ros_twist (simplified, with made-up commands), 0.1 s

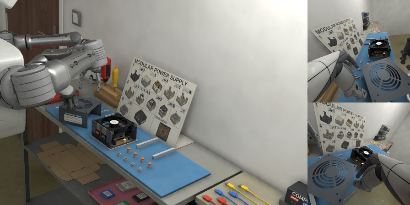R 488 192 114, 26 9 -96, 46 -89 4, 1, tips 16 38 134, 17 63 136, 6 47 81, -11 43 72. L 647 283 140, -29 -20 -94, -55 83 0, 50, tips 11 -6 134, 17 -96 136, 7 -47 80, -11 -43 72. Base. Camera -435 -1270 922, 64 65 -41, 74 -67 9

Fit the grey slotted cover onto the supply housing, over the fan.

right_twist: {linear: {x: 0.000, y: 0.000, z: 0.000}, angular: {x: 0.00, y: 0.00, z: 0.00}}
right_gripper: {position: 0.001}
right_thumb: {thumb_x: 0.000, thumb_y: 0.000, thumb_z: 0.000}
right_index: {index_x: 0.000, index_y: 0.000, index_z: 0.000}
right_middle: {middle_x: 0.000, middle_y: 0.000, middle_z: 0.000}
right_ring: {ring_x: 0.000, ring_y: 0.000, ring_z: 0.000}
left_twist: {linear: {x: 0.003, y: 0.000, z: -0.073}, angular: {x: 0.02, y: -0.02, z: -0.05}}
left_gripper: {position: 0.049}
left_thumb: {thumb_x: 0.000, thumb_y: 0.000, thumb_z: 0.000}
left_index: {index_x: 0.000, index_y: 0.000, index_z: 0.000}
left_middle: {middle_x: 0.000, middle_y: 0.000, middle_z: 0.000}
left_ring: {ring_x: 0.000, ring_y: 0.000, ring_z: 0.000}
cmd_vel: {linear: {x: 0.000, y: 0.000}, angular: {z: 0.00}}
